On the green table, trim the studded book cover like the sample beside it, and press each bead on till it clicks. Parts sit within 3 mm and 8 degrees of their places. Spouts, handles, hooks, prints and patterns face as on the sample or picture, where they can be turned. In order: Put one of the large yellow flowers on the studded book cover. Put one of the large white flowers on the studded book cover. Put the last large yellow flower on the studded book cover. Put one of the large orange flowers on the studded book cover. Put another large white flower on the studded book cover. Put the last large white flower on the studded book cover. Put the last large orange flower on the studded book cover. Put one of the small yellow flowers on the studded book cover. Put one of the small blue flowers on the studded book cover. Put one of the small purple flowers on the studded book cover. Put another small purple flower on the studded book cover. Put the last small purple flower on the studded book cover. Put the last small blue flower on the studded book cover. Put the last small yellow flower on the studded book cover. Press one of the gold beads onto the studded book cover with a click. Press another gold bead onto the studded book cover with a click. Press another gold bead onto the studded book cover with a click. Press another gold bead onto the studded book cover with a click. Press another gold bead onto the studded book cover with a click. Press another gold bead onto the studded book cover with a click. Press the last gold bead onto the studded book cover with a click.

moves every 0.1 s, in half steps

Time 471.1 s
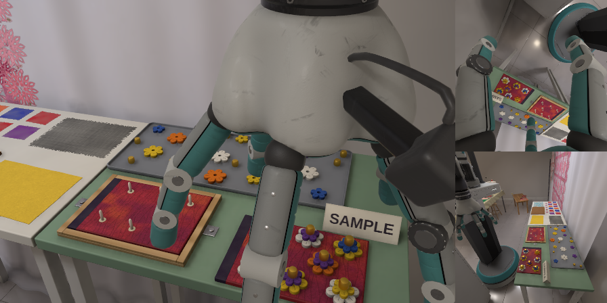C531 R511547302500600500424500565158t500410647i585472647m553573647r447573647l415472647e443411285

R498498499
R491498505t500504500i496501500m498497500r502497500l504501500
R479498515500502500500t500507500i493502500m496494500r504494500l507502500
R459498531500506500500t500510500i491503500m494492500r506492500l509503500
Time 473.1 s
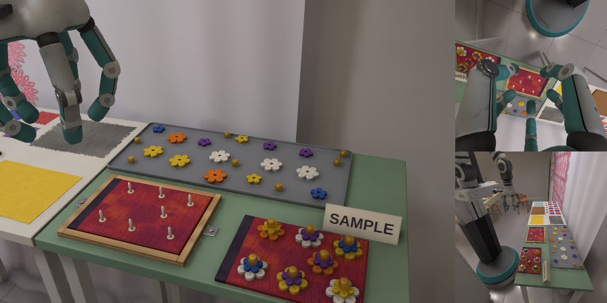C531 R454548350500600500442500581060t500458647i535489647m521529647r479529647l466489647e418405299

Rt500503499i498501499m498498499r502498499l502501499
R502498496t500510497i484505494m490487494r510487494l516505494
Rt500502501i499500500m499500500r501500500l501500500
Rt500503501m501502501
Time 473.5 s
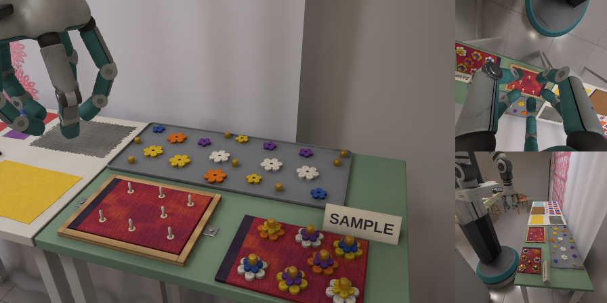C531 R455548350500600500442500581045t500465646i527491645m516523645r484523645l473491645e418405298

R502496494t500502500i499500500m500499500r500499500l501500500
Rt500501500i504499501m502503501r498503501l496499501
Rt500501500
Ri504499501l496499501
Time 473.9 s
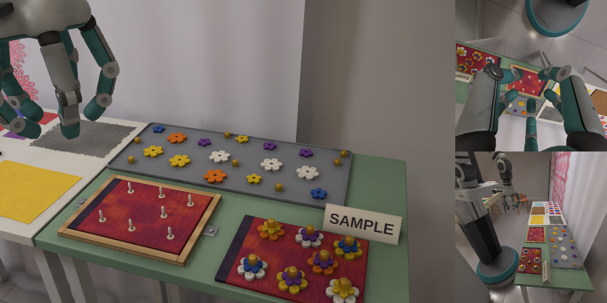C531 R455547349500600500442500581050t500466646i531490646m519526646r481526646l469490646e418405298

hold
Rm501501500r499501500 B501500500
B506500500
B515500500
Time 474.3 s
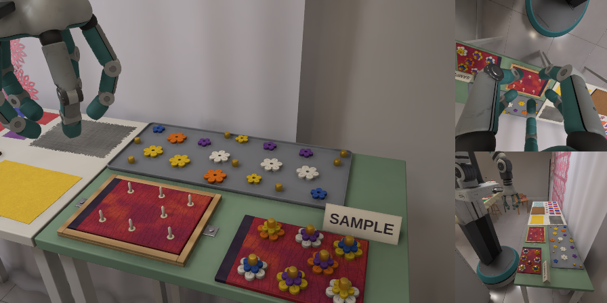C531 R456547350500600500442500581052t500466647i532490647m520528647r480528647l468490647e419405299

B525500500
B534501500
B541501500
B545501500
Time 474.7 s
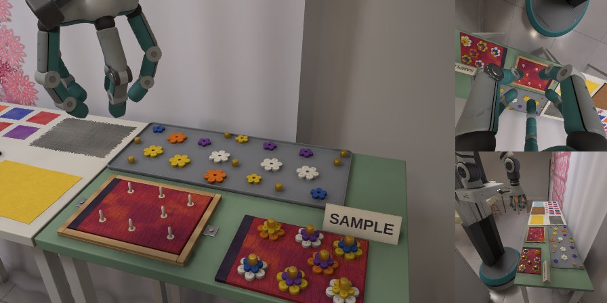C531 R466547363500600500442500581052t500466647i532490647m520528647r480528647l468490647e427405310

B547501500
B546501500
B542501500
B537500500
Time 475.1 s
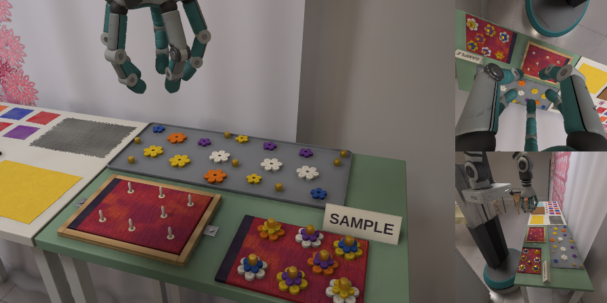C531 R479548378500600500442500581052t500466647i532490647m520528647r480528647l468490647e440405325

B530500499
B521500500
B511500500
hold
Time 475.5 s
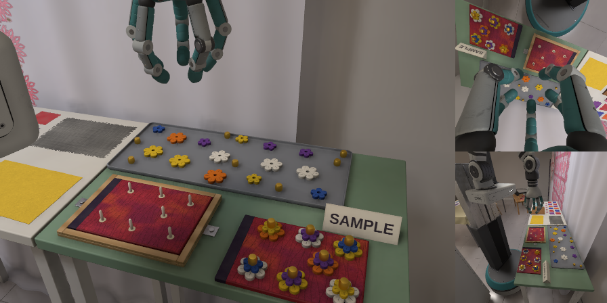C531 R484547384500600500442500581052t500466647i532490647m520528647r480528647l468490647e446404332

hold
hold
hold
hold
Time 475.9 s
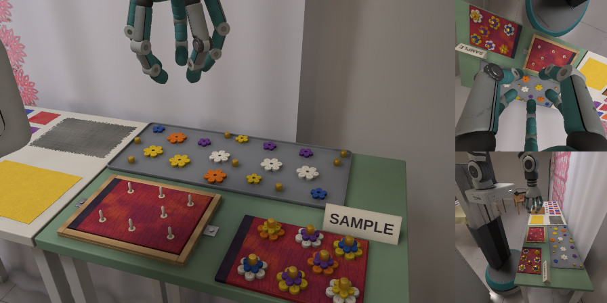C531 R484547384500600500442500581052t500466647i532490647m520528647r480528647l468490647e447405332

hold
hold
hold
R500502496
R501510498e500512500
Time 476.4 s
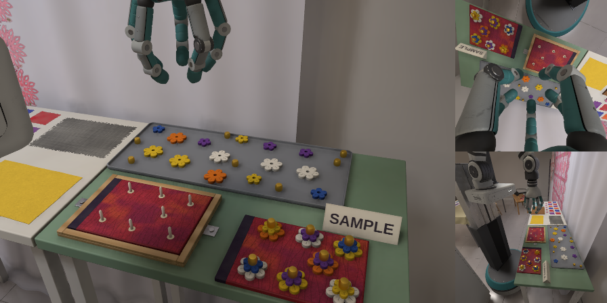C531 R484547384500600500442500581052t500466647i532490647m520528647r480528647l468490647e447405333

R501522498e498524499
R499532497e499536497
R500542496e502542501
R502550496e506546507
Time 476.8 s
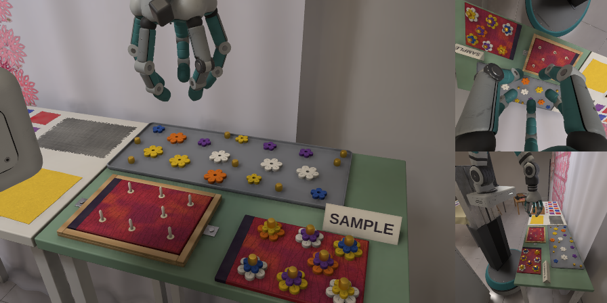C531 R484555384500600500442500581052t500466647i532490647m520528647r480528647l468490647e447412333

R501548498e506544507
R501542498e501542503
R499540497e500540500
R499536497e499540497
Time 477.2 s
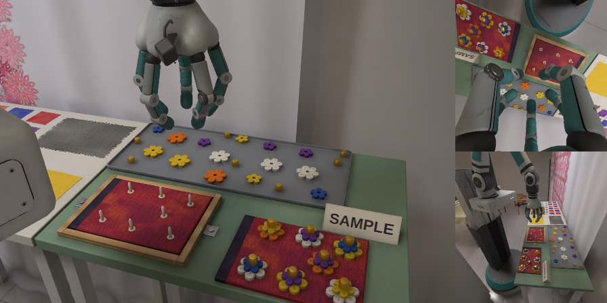C531 R484565384500600500442500581052t500466647i532490647m520528647r480528647l468490647e448421334

R501536498e499540497
R502538496e498540499
R502540496e500540500
R501538498e500540500
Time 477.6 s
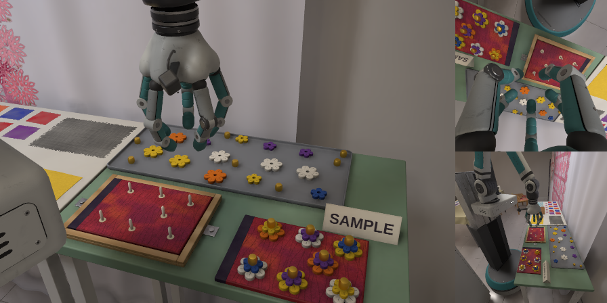C531 R484574384500600500442500581052t500466647i532490647m520528647r480528647l468490647e448430334

R499540497e500540500
R499538497e499540497
R499538497e499540497
R501538498e498540499
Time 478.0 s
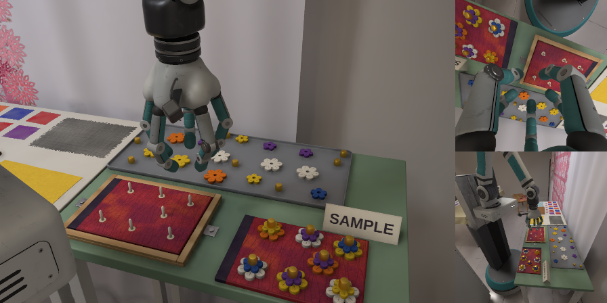C531 R484583384500600500442500581052t500466647i532490647m520528647r480528647l468490647e448439334

R502536496e499540497
R502528496e495538491
R499518497e495526491
hold
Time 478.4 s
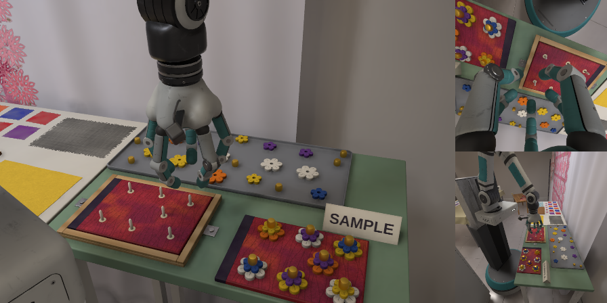C531 R484590384500600500442500581052t500466647i532490647m520528647r480528647l468490647e447447332

hold
hold
hold
hold
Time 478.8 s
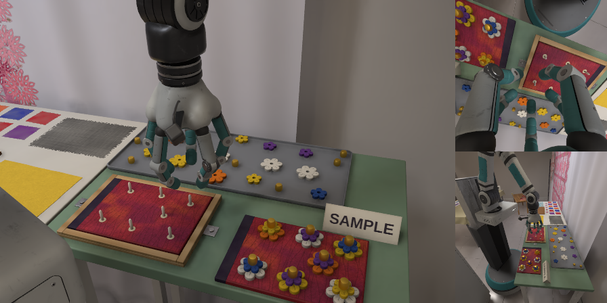C531 R484590384500600500442500581052t500466647i532490647m520528647r480528647l468490647e447447332

R497502512
R494506530500502500500
R489512552500504500500
R486516570500504500500
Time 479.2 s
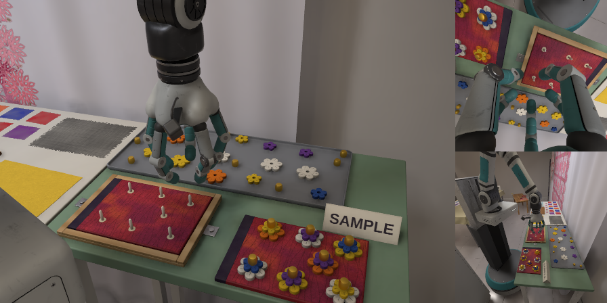C531 R482591390500600500443500582052t500466647i532490647m520528647r480528647l468490647e448449337

R482520584500504500500
R480524589502506501500
R480528589502506501500
R480528589502506501500
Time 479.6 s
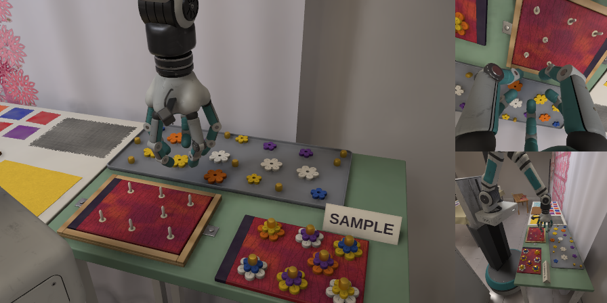C531 R478597410500600500446500584052t500466647i532490647m520528647r480528647l468490647e450455352

R481532587
R480534585502504501500
R481538577502506501500
R486540566
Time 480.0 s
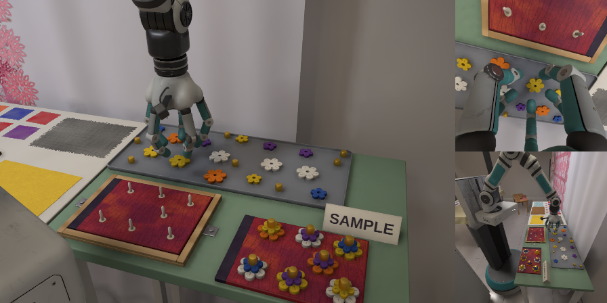C531 R474605429500600499449500586052t500466647i532490647m520528647r480528647l468490647e451466366

R491538542501504498500
R496530520
R498514506502502501500
R501502498
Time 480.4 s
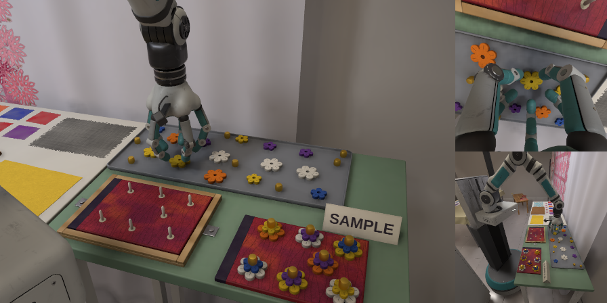C531 R472612436500600499451501587052t500466647i532490647m520528647r480528647l468490647e451472372

R502498496
hold
R499500497
R499510497502500501500
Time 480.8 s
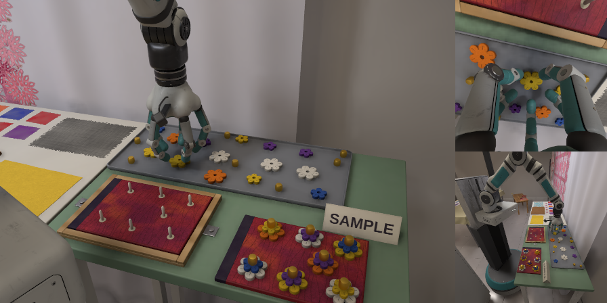C531 R472612436500600500452500587052t500466647i532490647m520528647r480528647l468490647e451472372

R500518500
R500520500502500501500
R501514498
R502506496
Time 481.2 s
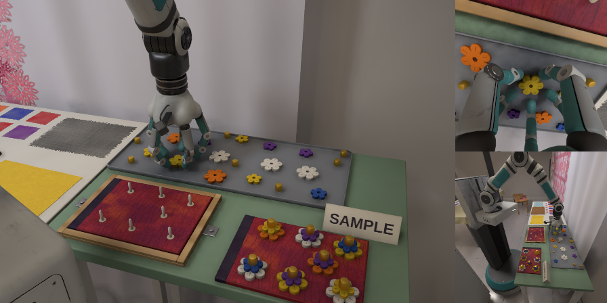C531 R472616436499600501452499587052t500466647i532490647m520528647r480528647l468490647e452474374

hold
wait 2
R499500497
R499504497
R501506498
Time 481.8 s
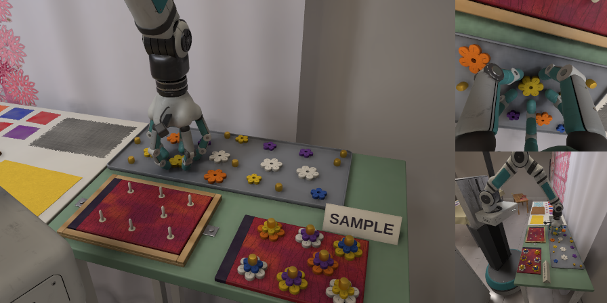C531 R472617436499600501452499587052t500466647i532490647m520528647r480528647l468490647e452475375

R501504498
R501506498
R499508497
R499498497
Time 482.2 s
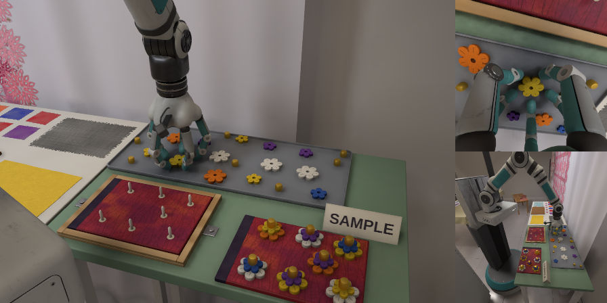C531 R472617436500600501452499588052t500466646i532490646m520528647r480528647l468490646e452475375

hold
R501498498
hold
hold
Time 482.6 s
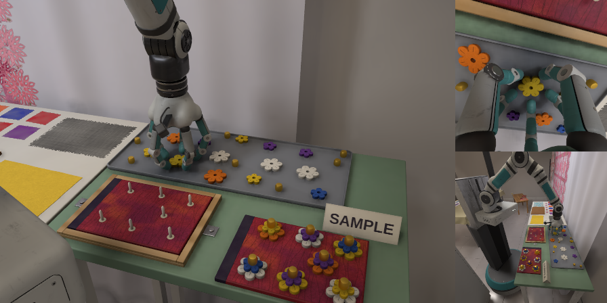C531 R472617436499600501452499587052t500466646i532490647m520528647r480528647l468490646e452475375

hold
R499496497
R499492497t500501500i498500500m499499500r501499500l501500500
Rt500505500i495501500m497496500r503496500l505501500
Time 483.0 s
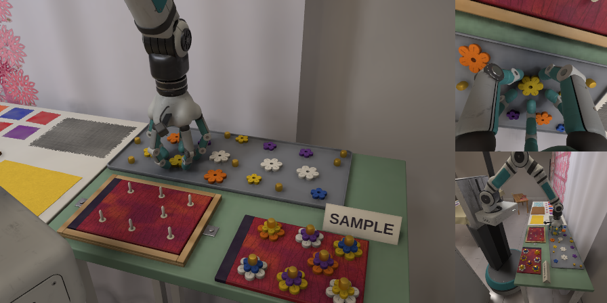C531 R472616436499600501452499587051t500467647i532490647m520527647r480527647l468490646e452474374

Rt500508500i492502500m495493500r505493500l508502500
Rt500511500i490503500m494491500r506491500l510503500
Rt500506500i494502500m496495500r504495500l506502500
Rt500503499i495502498m497496498r503496498l505502498
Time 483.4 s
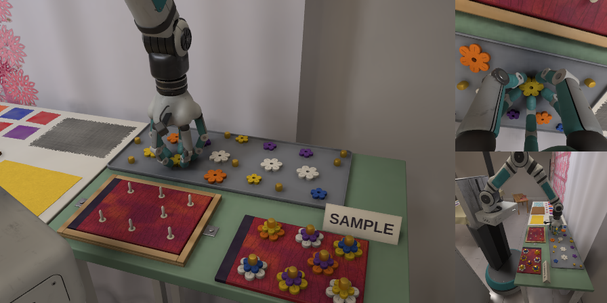C531 R472616436499600501452499587035t500475647i525492647m515522647r486520647l475492647e452474374

Rt500502497i495502496m497495496r502497497l505502496
Rt500502498
Rt500505499i494502498m497495498r503496498l506502498
hold
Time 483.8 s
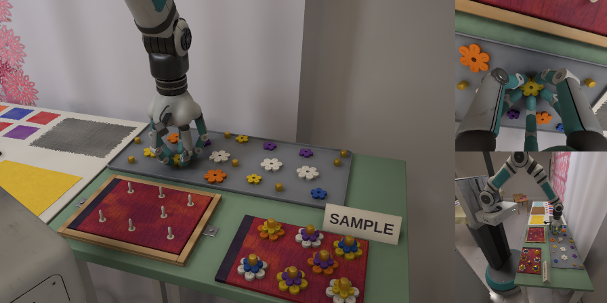C531 R472616436499600501452499587030t500478645i523492645m514520645r486519645l477493645e452474374

hold
R502498496
R501496498t500501499
R501494498
R501490498
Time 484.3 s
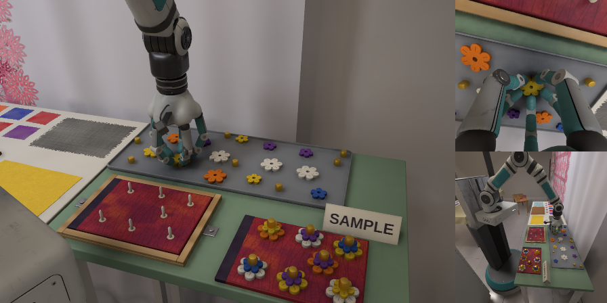C531 R472616436499600501452499587030t500479645i522492646m514519646r486518645l477493646e452474374

R500482494
R502472490
R506458474
R510450454
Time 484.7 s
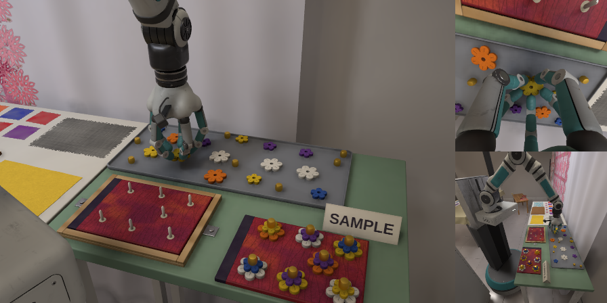C531 R473610434499600501452499587030t500479645i522492646m514519646r486518645l477493646e452470370

R514456430
R519468413
R522480405
R521492403498500499500
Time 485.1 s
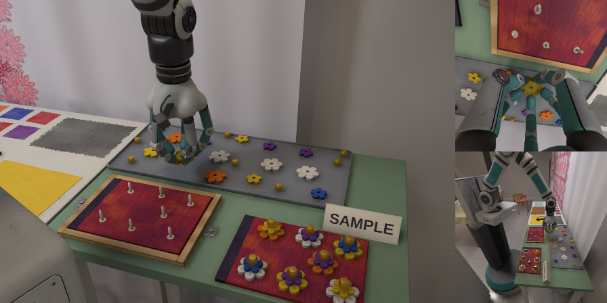C531 R477603416499600501452498587030t500479645i522492646m514519646r486518645l477493646e452460358

R519504408
R519512419
R514516441
R508516464
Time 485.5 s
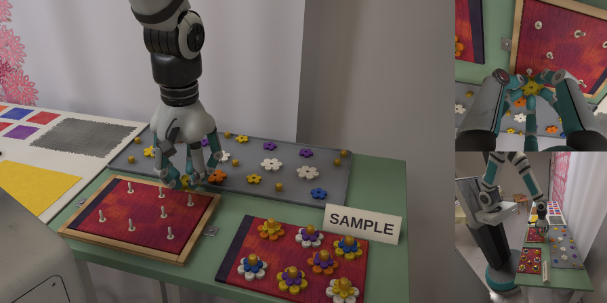C531 R481605399499600501451499587030t500479645i522492646m514519646r486518645l477493646e454456351

R503510482
hold
R499498497
hold
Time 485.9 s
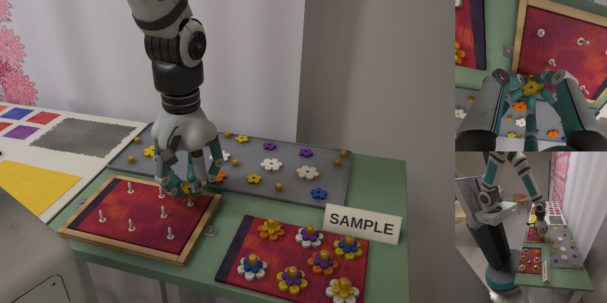C531 R481607397500600500452499587030t500479645i522492646m514519646r486518645l477493646e455457351

hold
hold
R501502498
R501506498
R501508498
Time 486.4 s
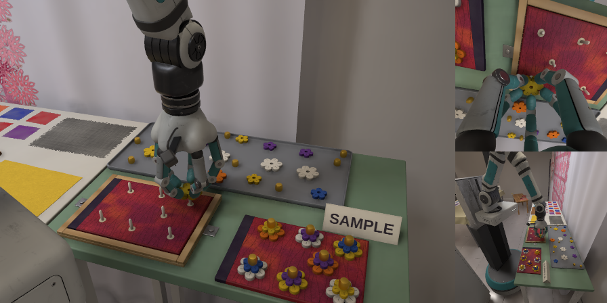C531 R481608397500600500452500587030t500479645i522492646m514519646r486518645l477493646e455457352

R501508498
R500508496
R500508496
R501508498
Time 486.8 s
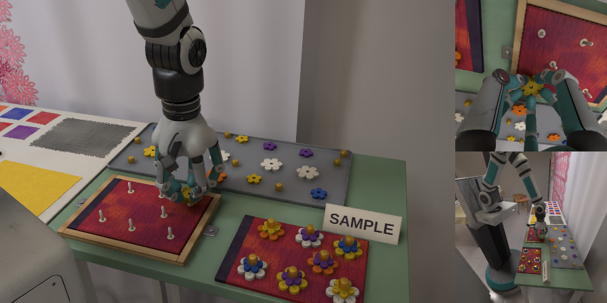C531 R481610397500600500452500587030t500479645i522492646m514519646r486518645l477493646e456458353

R501508498
R501508498
R499508497
R499508497
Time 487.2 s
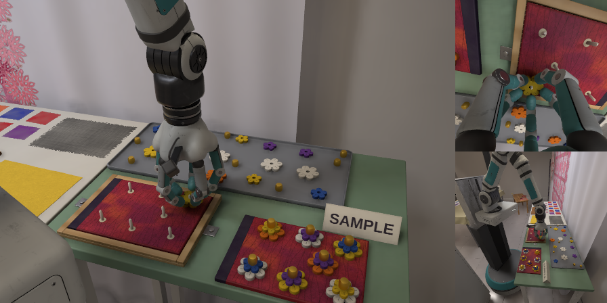C531 R481612397500600500452500587030t500479645i522492646m514519646r486518645l477493646e457460355

R499508497
R501506498
hold
hold
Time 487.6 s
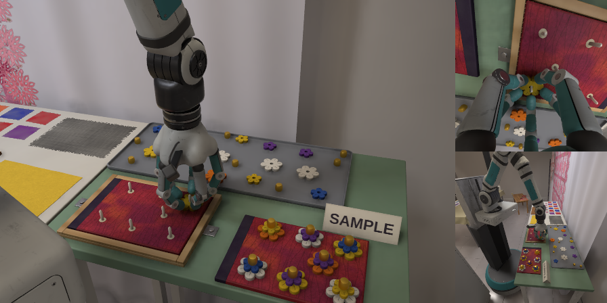C531 R481613397500600500452500587030t500479645i522492646m514519646r486518645l477493646e457461356

hold
Rt500501500i495502498l505501498
Rt500498500i499501499m499499499r501500500l501500499
Rt500494501i503500500m501502500r498503501l497499500
Rt500493501i504499500m502504500r497505501l496499500
Rt500495501i505499501m503504501
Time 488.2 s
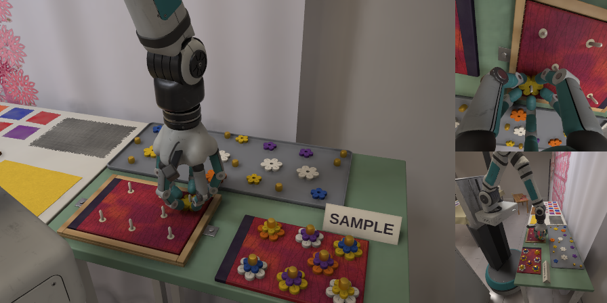C531 R481613397500600500452500587035t500474646i524492646m515520646r485520646l475492646e457460356

Ri503499501
R503490499t500498500i503499500m502502500r498502500l498499500
R506476502m501502500
R517466511t500497500i503499500m502503500r498503500l496499500
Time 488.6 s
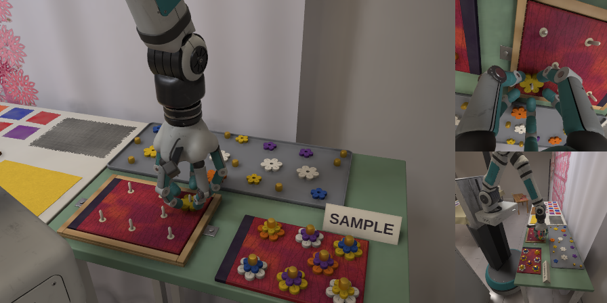C531 R482611398500600500452500587042t500471646i528491646m517523646r483523646l473491646e457459355

R535460525t500495500i505498500m503504500r497504500l495498500
R552464541500502500500
R567474552
R574486557498504499500i501500500
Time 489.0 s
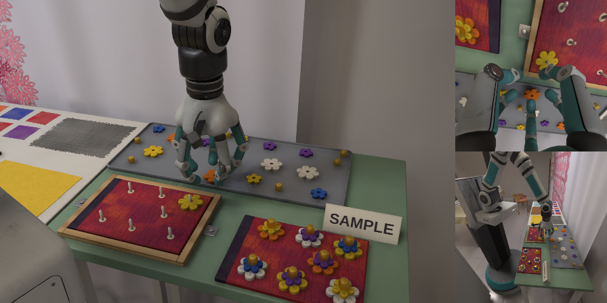C531 R492604407500600500452500588051t500466646i532489646m520527646r480527646l468490646e459460354

R576496558
R573504559501504498500
R573510559503504499500
R570516555502504501500
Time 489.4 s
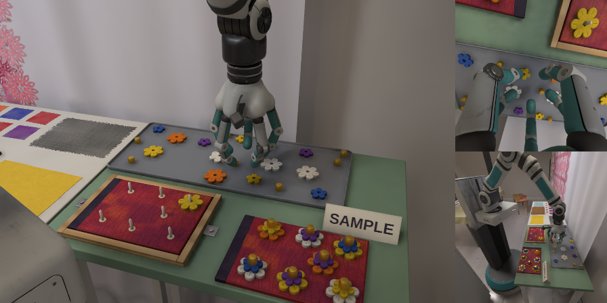C531 R509605420500600500455500589052t500466646i533490646m520527646r480527646l468489646e467469362

R564522549500504500500
R549524538501504498500
R529524523
R516516509
